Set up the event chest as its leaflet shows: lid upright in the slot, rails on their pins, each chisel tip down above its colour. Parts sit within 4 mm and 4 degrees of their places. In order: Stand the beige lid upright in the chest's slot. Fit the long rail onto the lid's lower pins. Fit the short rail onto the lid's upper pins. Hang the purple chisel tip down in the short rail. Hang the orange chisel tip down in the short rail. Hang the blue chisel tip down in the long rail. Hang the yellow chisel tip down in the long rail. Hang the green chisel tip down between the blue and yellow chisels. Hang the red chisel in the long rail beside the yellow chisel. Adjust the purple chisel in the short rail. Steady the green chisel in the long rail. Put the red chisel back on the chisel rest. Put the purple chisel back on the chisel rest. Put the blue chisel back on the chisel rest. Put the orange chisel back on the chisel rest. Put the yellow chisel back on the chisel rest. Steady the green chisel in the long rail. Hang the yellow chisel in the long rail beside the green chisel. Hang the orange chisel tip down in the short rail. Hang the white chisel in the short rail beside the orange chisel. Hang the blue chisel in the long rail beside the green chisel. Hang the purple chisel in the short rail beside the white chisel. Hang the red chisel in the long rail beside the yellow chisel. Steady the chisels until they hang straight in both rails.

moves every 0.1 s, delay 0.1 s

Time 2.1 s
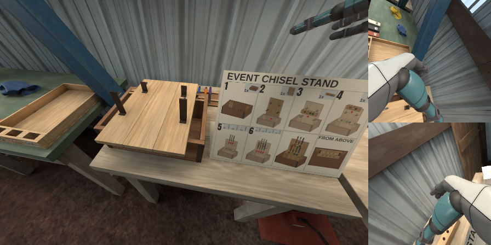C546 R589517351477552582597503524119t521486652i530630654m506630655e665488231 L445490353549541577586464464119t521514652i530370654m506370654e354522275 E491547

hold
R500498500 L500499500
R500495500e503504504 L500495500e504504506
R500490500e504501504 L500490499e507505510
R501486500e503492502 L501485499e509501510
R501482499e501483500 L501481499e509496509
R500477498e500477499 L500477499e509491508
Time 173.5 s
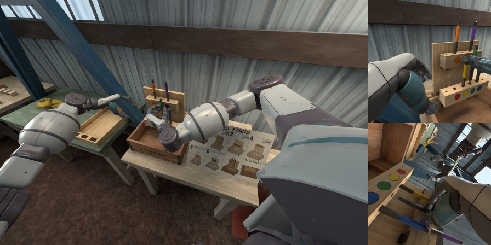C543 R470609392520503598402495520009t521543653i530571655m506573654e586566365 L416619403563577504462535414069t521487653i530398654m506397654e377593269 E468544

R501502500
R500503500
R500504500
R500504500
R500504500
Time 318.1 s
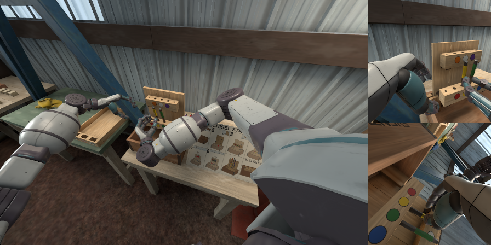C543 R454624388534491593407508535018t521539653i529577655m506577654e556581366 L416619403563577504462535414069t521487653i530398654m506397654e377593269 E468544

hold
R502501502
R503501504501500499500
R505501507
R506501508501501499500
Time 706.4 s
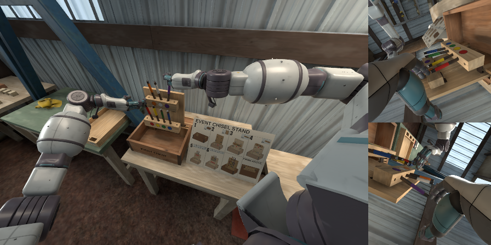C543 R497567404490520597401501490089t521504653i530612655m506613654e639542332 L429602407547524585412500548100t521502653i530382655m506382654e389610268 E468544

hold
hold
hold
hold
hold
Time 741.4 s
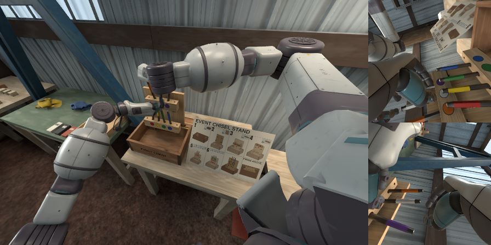C543 R468564403525539589407485533022t521537653i530579655m506579654e591534365 L465598391536526589407514534020t521462654i529422655m506421655e394626254 E468544

R480500500500502501500 L515500491m500499500
R484502500 L512502493499500498500
R489503500 L508502496
R495504500500500500500 L504504498
R498507500 L502507499
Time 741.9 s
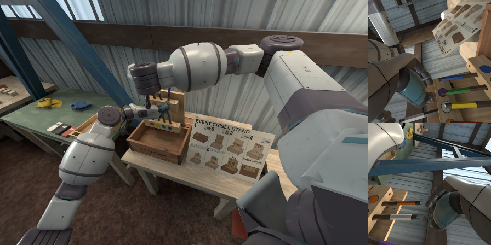C543 R458564403527539588408484536022t521537653i530579655m506579654e579533369 L471599387537526589407517533022t521463654i529421655m506421655e396629252 E468544

R500509501 L501509500
L500506500
hold
hold
R500500499
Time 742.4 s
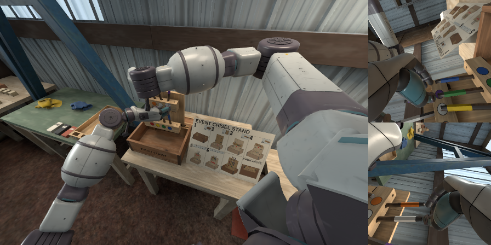C543 R458567403527539588408484536022t521537653i530579655m506579654e578535369 L472602387537526589407517533022t521463654i529421655m506421655e397631250 E468544

hold
hold
R500501501500500501500 L500502501
R500502500 L500504501501500501500
R500504500500500501500 L501506500
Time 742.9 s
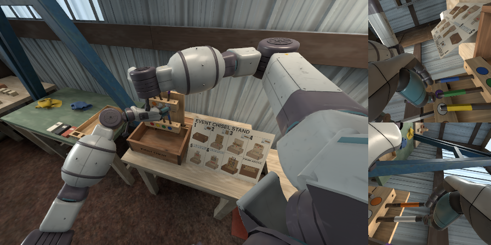C543 R458567403527539588408484536022t521537653i530579655m506579654e578535369 L472602387537526589407517533022t521463654i529421655m506421655e397631251 E468544

R500504500 L500505500
R500503500 L500503500
R502502501500501500500 L500502502
R511501506500503501500t502499500i499500499e507499498 L504501511499499500500i501500500
R519500511500504501500e514499496 L507500519499498500500t502500499
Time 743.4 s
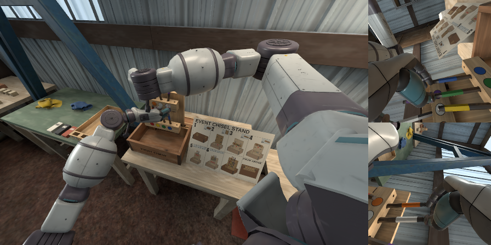C543 R458568403527539588409483536021t520538653i530579655m506579654e578536369 L472604388536526590407516533022t520463654i529421655m506421655e398631251 E468544

R519500512500504501500e514499496 L507500519
R513501508t502498501 L505501512500499500500
R505501504t503498501 L502501505500499500500t502501500
R500501500t503498501i501500501 L499502501
R495501498 L497502496t502501501
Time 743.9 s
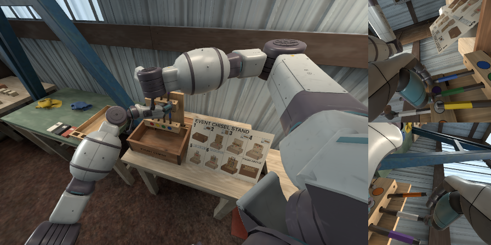C543 R465568407531540587410482540022t520537653i529579654m506579654e583536368 L474603394534526590406517531022t521463653i530421655m506421655e400630255 E468544

R491501496t504499501 L497502493
R492501497 L498502493
R495501498 L499502496
R498500500t505499500 L499501499
R499499501 L500499500
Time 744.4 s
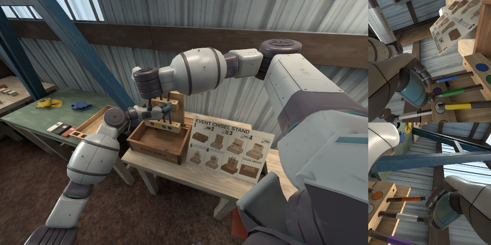C543 R462568405531539587410482540023t520536654i530579655m506579654e580536369 L473603391534526590406517531022t521464653i530421655m506421655e399631253 E468544

R500496501 L500496501t502500500
R500494500 L500494501
R500494500t503500500 L500494500
Rt499501500 Lt499500500
Rt497501500
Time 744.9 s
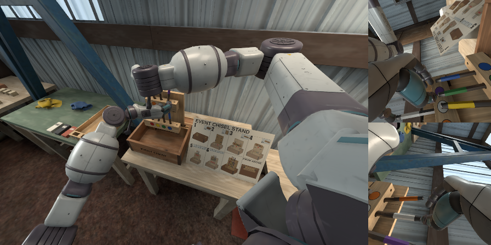C543 R462566405531540587410482540023t525536654i530579655m506579654e580535368 L473601391534526590406516531022t523464653i530421655m506421655e399630254 E468544

L500501500
Rt498499500i500501500m500502500 Lt499500500
R499499500500500499500t499498500i500502500
R499498499501499497500t499499500i500501500m500501500
R499497498501497494500t500496500i500504500m500503500
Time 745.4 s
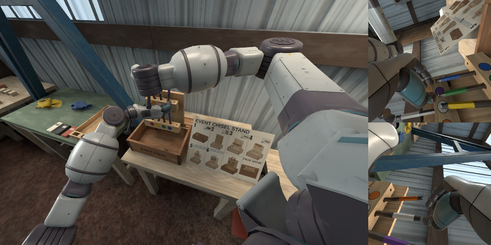C543 R462565405531539587410482540025t522535654i530581655m506581654e580535368 L473601391534526590406516531022t522464653i530421655m506421655e398630253 E468544

R499499497501496492500t500499500i500501500m500501500
R499500496501495491500t500496500i500503500m500504500
R499502496501494490500t500499500i499500500m500501500e501491499
R499501496502494489500t500496500i500504500m500504500
R499501496502494489500t500500499i500501500m499500500
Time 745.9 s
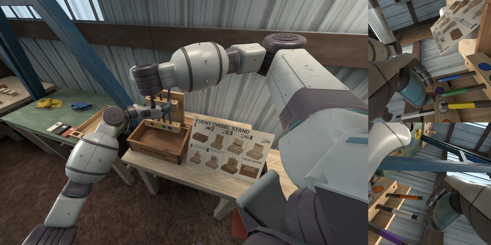C543 R461565404529533590405496532031t521532654i530583655m506584655e581532368 L473601391534526590406516531022t521464653i530421655m506421655e399630253 E468544

R499500496501495490500t500497500i500504500m500503500
R500501497501496492500t500499500i500501500m500501500
R500501498501497494500t500496500i500504500m500504500
R500501499500498496500t500493500i500506500m500506500
R500502500500499498500m500506500
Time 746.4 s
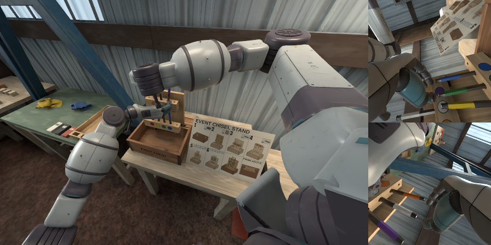C543 R461564402526526593404509525040t521528653i530588655m506588655e581529368 L473601390534526590406516531022t521464653i530421655m506421655e398630253 E468544

R500503500
R500504500
hold
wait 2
R500501500 L500502500
R501503500 L501504500
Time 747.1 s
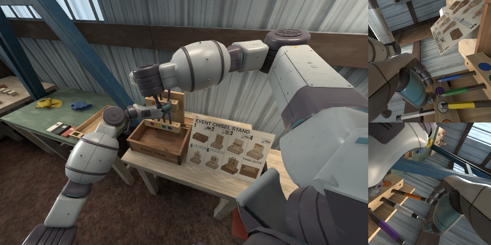C543 R461565402526526593404510524049t521523653i530593655m506593655e581529367 L473601390534526590406516531022t521464653i530421655m506421655e399630253 E468544

R501505500 L501506500
R502504501 L501505501
R511501506 L501503505
R521500511e524499492 L502501509
R521500511i500501499 L502501509i499500500
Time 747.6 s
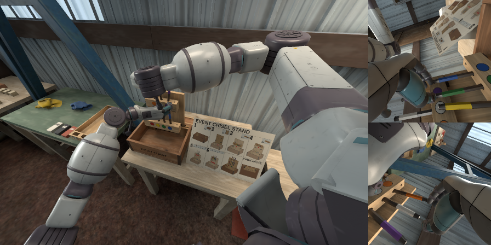C543 R464566403526526593404510524049t521523653i530593655m506593655e586530366 L474603392534526590406517531022t521464653i530421655m506421655e400630254 E468544

R513500507
R500501501 L499502498
R491500497 L496501493
R490500496 L495501492
R494500497i501500501 L497500495t501500500i501500500
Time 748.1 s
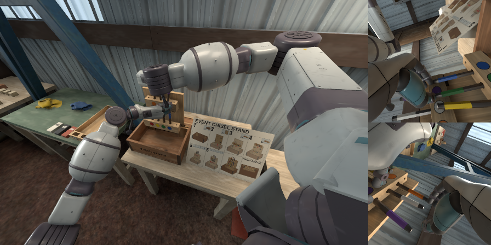C543 R467567405526526593403510524050t521523653i529593654m506593655e588530366 L473603392534526590406516531022t520463653i529421655m506421655e399630254 E468544

R498498499 L500498499t502500500
R500495500 L501495500
R501493501 L501493500
R500492500 L499492500
R499494500 Lt499500500
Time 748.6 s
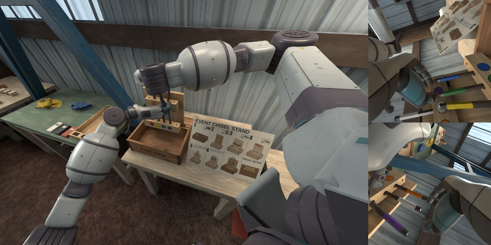C543 R465565404526526593403510524050t521523653i530593655m506593655e586529366 L473602391534526590406517531022t522463653i530421655m506421655e399630253 E468544

hold
R500500500 L500500500
hold
hold
hold
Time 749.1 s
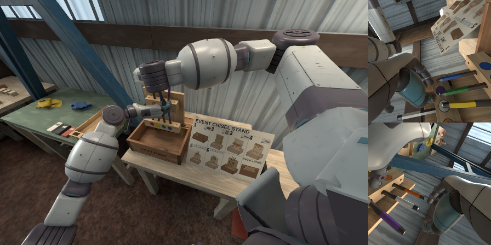C543 R465564404526526593403510524050t521523653i530593655m506593655e586529366 L473601391534526590406516531022t521463653i530421655m506421655e398630254 E468544

R503499500 L499497500500500499500t500497500i500503500m500504500
R507498499 L496495501t500498500i500501500m500502500
R513498498500500501500 L493495502t501490497i500506498m500504498
R517500497500500502500 L491498503499499499500t500498500i500502500m500502499e494496501
R522502497501500503500 L489501505499499498500t500498500i500502500
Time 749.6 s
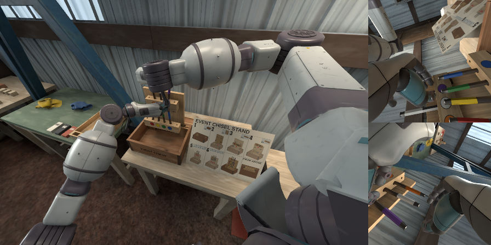C543 R469563404526526593403509524050t521523653i530593655m506593655e589529365 L471599391535526590406517531012t522457652i530425654m506424654e398629254 E468544

R525503496501501503500e527505490 L487502505499499498500t501492498i500505499m500503499
R527503496501501503500e529504488 L485502506t500501501i500501501m500501501
R528503496501501503500e530505487 L485501505500499499500t500498500i500501500m500501500
R528505496501501503500 L485504505499498498500t500493498i500505498m500503499
R526503496501500503500 L486502505t499505501i500497500m500498500
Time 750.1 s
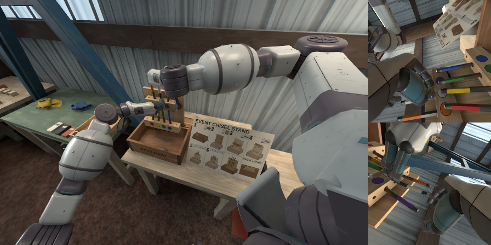C543 R482564401525526593403503525050t521523653i530593655m506593655e603532359 L464600394534526590407520529008t522455652i530427654m506426654e397628254 E468544

R522500497501500503500 L488499505500499498500m500496501
R518502498500500502500 L490501504i500494502
R512503498500501501500 L493504503
R507502499500501501500 L496502502i500499500
R503503500 L498504501
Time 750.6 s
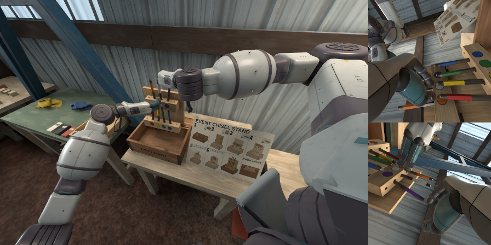C543 R491565400525526593403499526050t521523653i530593655m506593655e615535353 L459600396533526591407523528016t521460653i530423655m506423654e396628254 E468544

R501504501 L499507500
hold
R500501500
L500500500
hold
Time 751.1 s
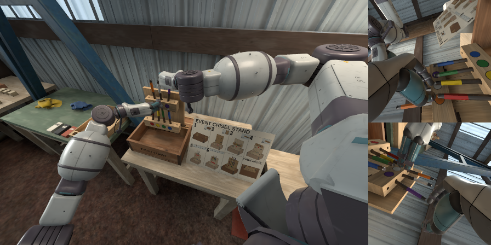C543 R492566400525526593403499526050t521523653i530593655m506593655e615536352 L458602396533526591407523528017t521461653i530423655m506423654e397629253 E468544

hold
hold
L499500501500503501500
L499501502500507501500
R500500501 L499501502500506501500
R499501501 L500502502
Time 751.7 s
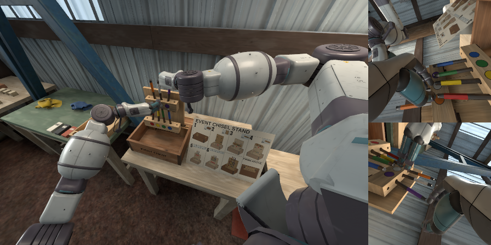C543 R492566400525526593403499526050t521523653i530593655m506593655e615536352 L458602396537526589408522532017t521461653i530423655m506423654e397628255 E468544

hold
hold
hold
hold
R500502501 L500501500
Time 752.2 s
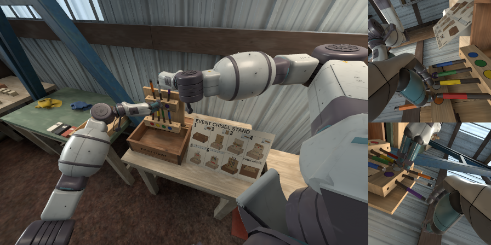C543 R491566400525526593403499526050t521523653i530593655m506593655e615536353 L458603397539526588408521534017t521461653i530423655m506423654e397627256 E468544

R500503501 L500502500
R500504500 L500503500
R498503499 L498503501t500501500i500499500m500499500
R488501494 L489501502501498502500t500503500i500498500m500498500
R479499490e476493514 L480500504501496504500i500498500
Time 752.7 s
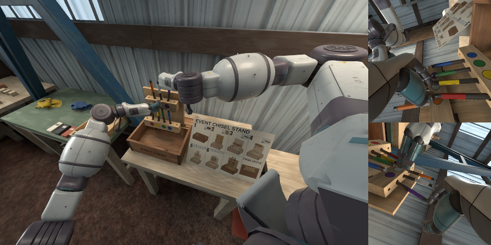C543 R491567400525526593403499526050t521523653i530593655m506593655e615536353 L458603397539526588408521534018t521461653i530422655m506423654e397628256 E468544

R481499491 L482499503501497504500t501503500
R490498496 L490498502
R499496500 L499497500
R503491500i500501499 L503492500t501500500
R502490500 L503490500
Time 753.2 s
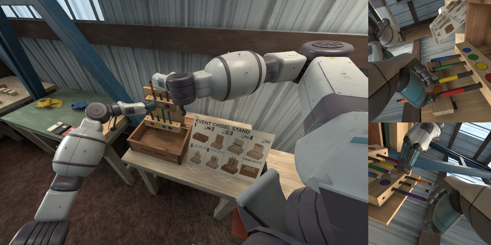C543 R485566397525526593403499526050t521523653i530593655m506593655e608535357 L452602398535527590406517531022t521464653i530420655m506421654e395626255 E468544

R500492500 L501491500
R498496500i500500501
hold
hold
hold
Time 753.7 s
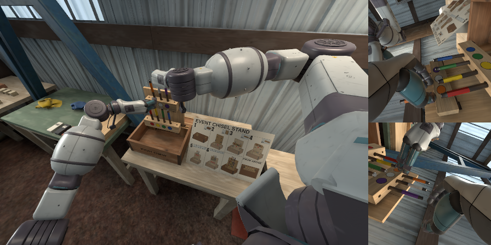C543 R485563397525526593403499526050t521523653i530594655m506593655e608534357 L452600398535527590406517531022t522464653i530421655m506421654e394625256 E468544

hold
L500499500
hold
L499499500
L500499500
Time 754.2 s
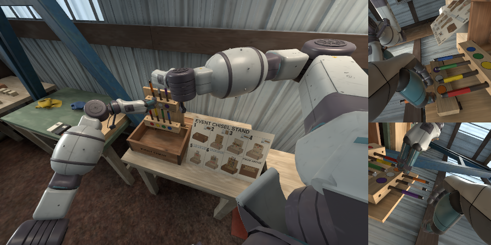C543 R485563397525526593403499526050t521523653i530593655m506593655e608534357 L452599398535527590406517531022t522464653i530421655m506421654e394625256 E468544

hold
hold
hold
R499505500 L499506500
R499510500 L498510501
R499512500 L498512501
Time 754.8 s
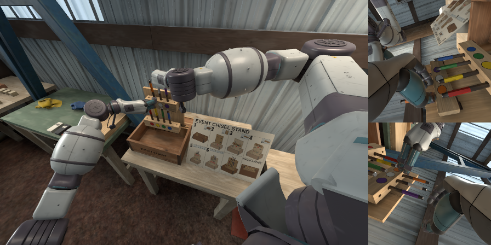C543 R485564397525526593403499526050t521523653i530593655m506593655e608534357 L452600398535526590406517531022t522464653i530421655m506421654e394625256 E468544

R500508500 L499507501
L500504500
R501501500 L501502500t500498500i500502500m500502500
R507501503 L506501499500501499500i500501500m500501500
R513502507i500500499 L512501498499502497500t501492498i500505499m500502499e502502501
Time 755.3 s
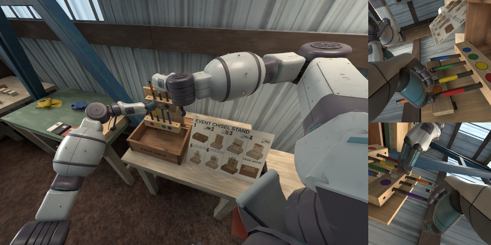C543 R485567397525526593403499526050t521523653i530593655m506593655e608535357 L452603398535526590406517531021t521463653i530421655m506422654e395626256 E468544

R517502509 L515502497499502497500t501487497i500508498m500504499
R516502508 L513502498499502498500t501487496i500508497m500504498
R510502505e512499493 L508501499t501493498i500505498m500503499
Lt499509503i500495502m500498501
Li500492504
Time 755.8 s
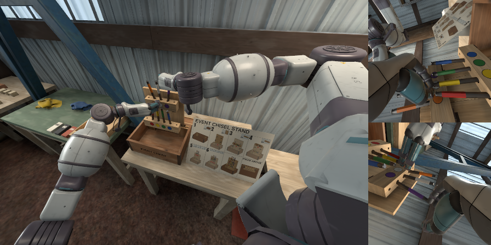C543 R491568400525526593403499526050t521523653i529594654m506593655e615537353 L458603397538526589408521534000t523449650i530430652m506426653e396627256 E468544

Ri501499501 Li500493503
R500500501 Li500496501
R501499501 L500499500t500502500i500499500
hold
Ri501500500 Li500501499
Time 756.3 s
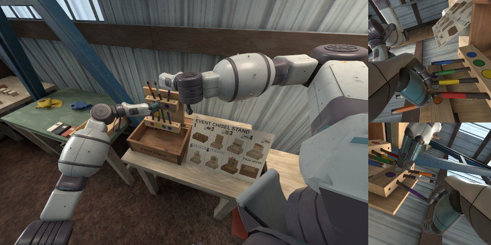C543 R491568400525526593403499526050t521523653i530593655m506593655e615536353 L458604397538526588408521534016t521459653i530421656m506424654e397627256 E468544

Li500502499
Li500502499
hold
Li500501500
hold
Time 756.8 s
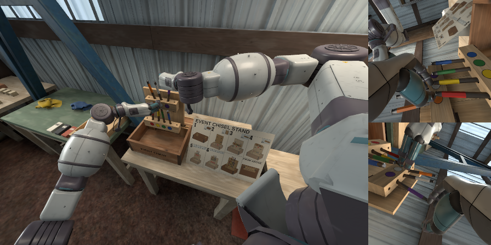C543 R492567400525526593403499526050t521523653i530593655m506593655e615536353 L458603397538526589408521534016t521460653i530423654m506424654e397627256 E468544

hold
hold
Ri500500499
hold
hold
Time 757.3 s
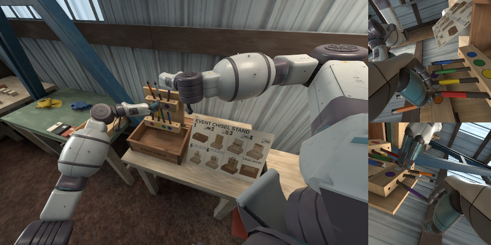C543 R492567400525526593403499526050t521523653i530593655m506593655e615536353 L458603397538526589408521534016t521460653i530424655m506424654e397627256 E468544

hold
Ri500501500
hold
Ri500500501
Ri500500501
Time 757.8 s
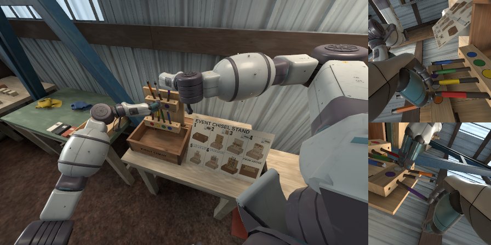C543 R492568400525526593403499526050t521523653i530593654m506593655e615536353 L458603397538526589408521534016t521460653i530424655m506424654e397627256 E468544

hold
R499498500 L500497500
R499495500 L500494500
R500492500 L500492500
R500492500 L500493500
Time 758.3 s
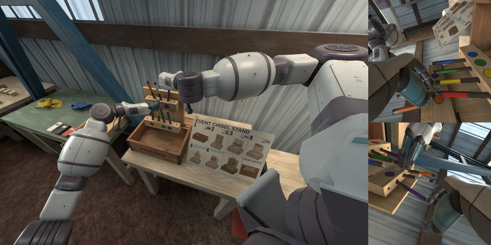C543 R491567400525526593403499526050t521523653i530593655m506593655e615536353 L458602397538526589408521534016t521461653i530424655m506424654e396627256 E468544

R500494500 L500495500
hold
R500500500
hold
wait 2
L500501500
